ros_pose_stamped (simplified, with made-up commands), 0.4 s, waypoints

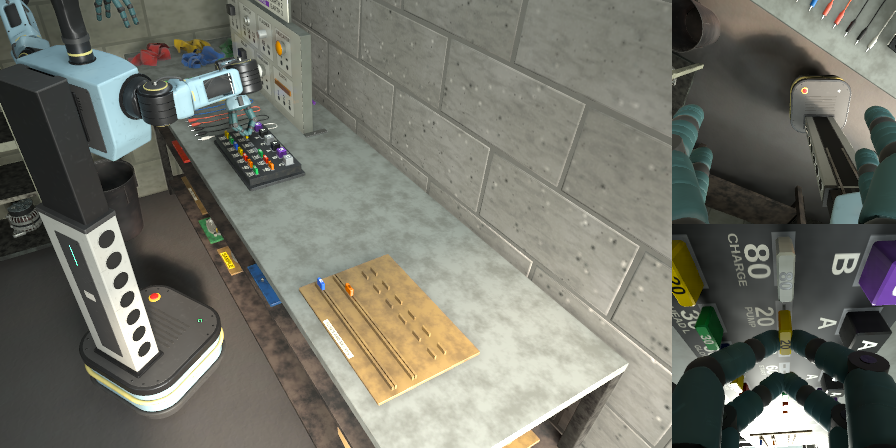R 483 -162 924, -18 -41 -90, 86 -50 6, 1, tips 19 -8 130, 19 10 130, -19 4 129, -19 -5 130. L 401 272 1261, 0 0 -100, 0 -100 0, 112, tips 19 66 131, 19 -66 131, -19 -66 131, -19 66 131. Base. Camera -776 -1250 1828, 68 39 -63, 50 -86 1
right_pose: {position: {x: 0.4834, y: -0.1617, z: 0.9240}, orientation: {x: 0.847, y: 0.480, z: -0.184, w: 0.137}}
right_gripper: {position: 0.0012}
right_thumb: {thumb_x: 0.0186, thumb_y: -0.0077, thumb_z: 0.1298}
right_index: {index_x: 0.0186, index_y: 0.0097, index_z: 0.1299}
right_middle: {middle_x: -0.0186, middle_y: 0.0041, middle_z: 0.1295}
right_ring: {ring_x: -0.0186, ring_y: -0.0049, ring_z: 0.1297}
left_pose: {position: {x: 0.4011, y: 0.2718, z: 1.2612}, orientation: {x: 1.000, y: 0.000, z: -0.001, w: 0.000}}
left_gripper: {position: 0.1117}
left_thumb: {thumb_x: 0.0186, thumb_y: 0.0661, thumb_z: 0.1310}
left_index: {index_x: 0.0186, index_y: -0.0661, index_z: 0.1310}
left_middle: {middle_x: -0.0186, middle_y: -0.0661, middle_z: 0.1310}
left_ring: {ring_x: -0.0186, ring_y: 0.0661, ring_z: 0.1310}
base: {forward: 0.0000, left: 0.0000, turn_left: 0.000}

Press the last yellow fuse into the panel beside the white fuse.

right_pose: {position: {x: 0.4838, y: -0.1622, z: 0.9160}, orientation: {x: 0.847, y: 0.480, z: -0.183, w: 0.137}}
right_gripper: {position: 0.0000}
right_thumb: {thumb_x: 0.0188, thumb_y: 0.0194, thumb_z: 0.1127}
right_index: {index_x: 0.0186, index_y: -0.0321, index_z: 0.0921}
right_middle: {middle_x: -0.0186, middle_y: -0.0352, middle_z: 0.0934}
right_ring: {ring_x: -0.0186, ring_y: 0.0347, ring_z: 0.0935}
left_pose: {position: {x: 0.4013, y: 0.2717, z: 1.2610}, orientation: {x: 1.000, y: 0.000, z: -0.001, w: -0.001}}
